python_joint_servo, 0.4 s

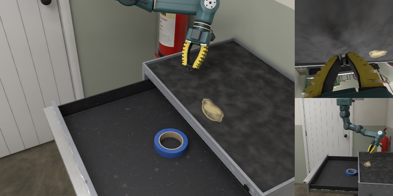R joints 28 18 50 17 -33 -100 117, 302 -363 154, -47 -36 -80, 56 -83 4, 16. Torso joints 438. Base. Camera -286 -1164 812, 35 69 -64, 89 -45 0
arm.servo_j([0.496, 0.313, 0.867, 0.305, -0.581, -1.749, 2.038])
arm.gripper.move(0.016)
torso.move(0.438)
base.move(0.000, 0.000, 0.000)

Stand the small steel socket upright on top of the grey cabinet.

arm.servo_j([0.451, 0.478, 0.653, 0.177, -0.674, -1.694, 2.006])
arm.gripper.move(0.011)
